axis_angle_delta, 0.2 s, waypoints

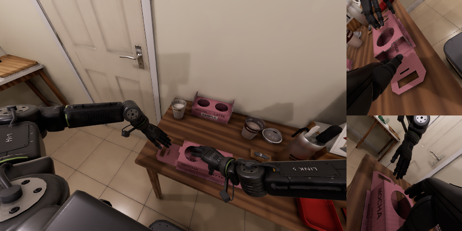R 389 15 90, 19 22 -96, 41 86 29, 81, tips 13 -11 103, 17 89 104, 3 90 105, -11 90 102, -23 87 86. L 408 259 59, -5 19 -98, -24 95 20, 25, tips 47 -87 62, 22 -120 81, 4 -129 86, -15 -122 82, -34 -101 74. Base. Head 22 45. Camera 128 32 598, 65 26 -71, 38 -93 0

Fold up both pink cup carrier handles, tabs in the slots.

right position: 0.8 -1.5 3.7; rotation: 0.04 0.56 0.82 0.1; gripper: 8.0; thumb: 0.0 0.0 0.0; index: 0.0 0.0 0.0; middle: 0.0 0.0 0.0; little: 0.0 0.1 -0.1
left position: 0.7 -1.2 0.7; rotation: -0.91 -0.15 -0.38 7.8; gripper: 2.4; thumb: 0.0 0.0 0.0; index: 0.0 0.1 0.0; middle: 0.0 0.0 0.0; ring: 0.0 0.0 0.0; little: -0.1 -0.1 -0.3
